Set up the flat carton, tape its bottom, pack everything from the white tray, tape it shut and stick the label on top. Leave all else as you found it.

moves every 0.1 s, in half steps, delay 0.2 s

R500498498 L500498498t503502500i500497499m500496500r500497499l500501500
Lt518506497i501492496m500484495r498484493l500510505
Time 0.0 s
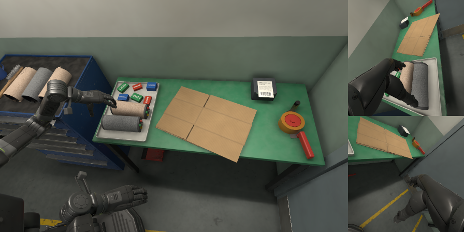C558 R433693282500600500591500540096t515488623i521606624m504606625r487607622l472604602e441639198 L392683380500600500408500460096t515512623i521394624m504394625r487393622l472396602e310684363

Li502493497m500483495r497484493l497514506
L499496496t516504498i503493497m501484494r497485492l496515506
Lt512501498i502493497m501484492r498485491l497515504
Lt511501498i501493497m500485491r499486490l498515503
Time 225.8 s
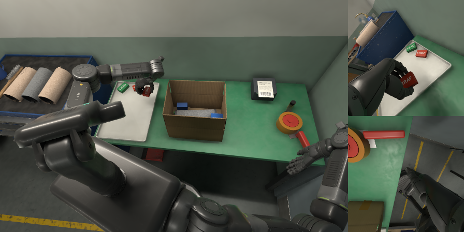C558 R592699326422544545527588461027t556604575i526641600m504650606r482645598l460623585e577663249 L439703426500600497593499464035t516480624i521429625m504430625r487430622l473433609e393634388

L562378454499546496500e516392487
L572384452501548496500e523406483
L582406450501552496500t498489498r500502499e535418481
L592430448502552498500
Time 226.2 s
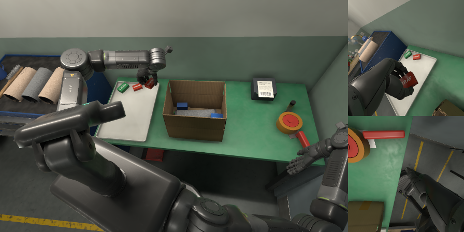C558 R592699326422544545527588461027t556604575i526641600m504650606r482645598l460623585e577663250 L451678418501600496578497438035t516480624i521429625m504430625r487430622l473433609e395614387

L602458448502554498500
L610478448502554498500
L617498449500554498500e576494494
L621510449500554500500e584502492
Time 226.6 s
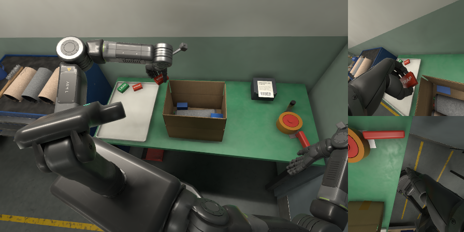C558 R592699326422544545527588461027t556604575i526641600m504650606r482645598l460623585e577663250 L469663408501600497551497414035t515480624i521429625m504430625r487430622l473433609e403602384

L621516449502554500500e586510490
L618522447504554499500e582524491
L611536450506550497500
L596556457504542497500
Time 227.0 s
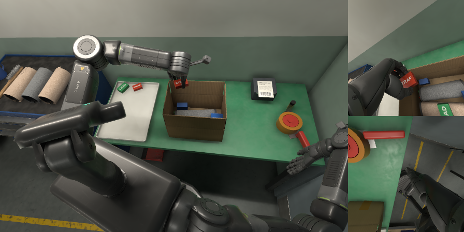C558 R592699326422544545527588461027t556604575i526641600m504650606r482645598l460623585e577663250 L493664398500600497516497401035t514480624i521429625m504430625r487430622l473433609e419602382

L560592472504526497500
L522624490e533570504
L500640498500502498500e523574504
L494632501e519572503
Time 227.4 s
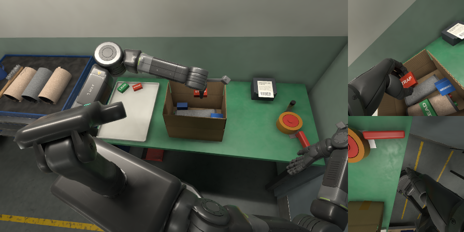C558 R592699326422544545527588461027t556604575i526641600m504650606r482645598l460623585e577663249 L513675389500600500487500401035t514480624i521429625m504430625r487430622l473433609e433610381

L496600499e518558499
L498566498t501488498m500505499r501501500
L498530500
hold
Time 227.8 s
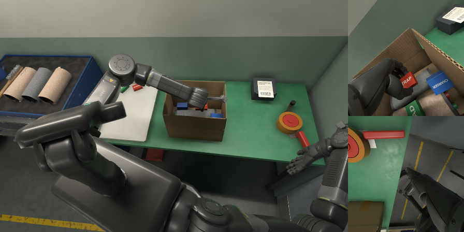C558 R592699326422544545527588461027t556604575i526641600m504650606r482645598l460623585e577663249 L513701389500600499486499401035t514480624i521429625m504430625r487430621l473433609e437624381

hold
hold
hold
hold
L496496499
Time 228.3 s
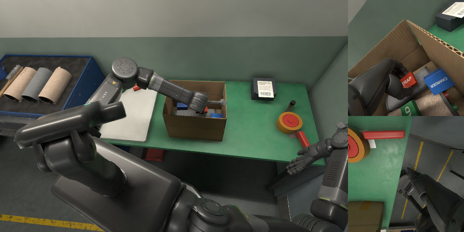C558 R592699326422544545527588461027t556604575i526641600m504650606r482645598l460623585e577663249 L513705389500600500486500401035t514480624i521429625m504430626r488430622l473433609e437627381

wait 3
L498498500
L498502500
L498506498
L498508498
L498510498
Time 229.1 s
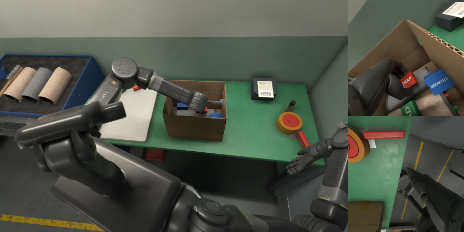C558 R592699326422544545527588461027t556604575i526641600m504650606r482645598l460623585e577663249 L513706389500600500486500401035t514480624i521429625m504430626r488430622l473433609e437627381

L496510499t502488498i499506499
L496510499
L498510500
L498510500
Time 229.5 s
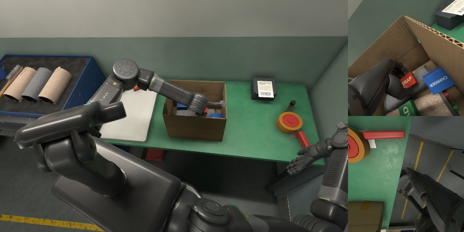C558 R592699326422544545527588461027t556604575i526641600m504650606r482645598l460623585e577663249 L513708389500600500486500401035t515480624i521429625m504430626r488431622l473433609e438628381

L498510498
L498510498
L498510498
L498510500
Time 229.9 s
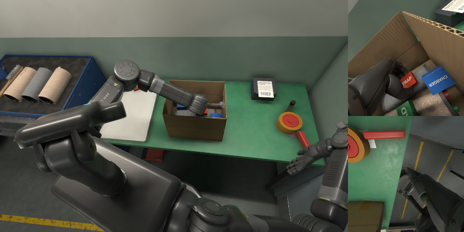C558 R592699326422544545527588461027t556604575i526641600m504650606r482645598l460623585e577663249 L513710389500600500486500401035t515480624i520429625m504430626r488431622l473433609e438630381

L498508498
L498508498
hold
hold
